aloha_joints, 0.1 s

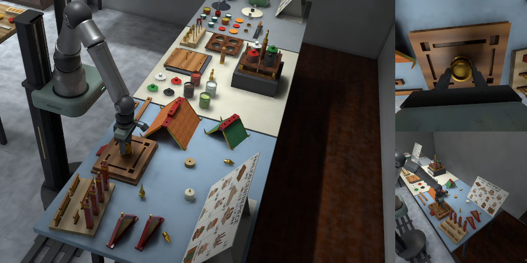R joints 43 30 14 116 -12 36 -22, 431 -234 942, 0 0 -100, 3 -100 0, 49. Torso joints 577. Base. Camera 990 -1351 2149, -17 73 -66, 95 31 10
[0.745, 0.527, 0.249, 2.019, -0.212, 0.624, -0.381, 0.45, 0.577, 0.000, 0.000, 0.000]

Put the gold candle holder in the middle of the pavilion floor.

[0.744, 0.536, 0.245, 2.019, -0.215, 0.615, -0.380, 0.36, 0.577, 0.000, 0.000, 0.000]
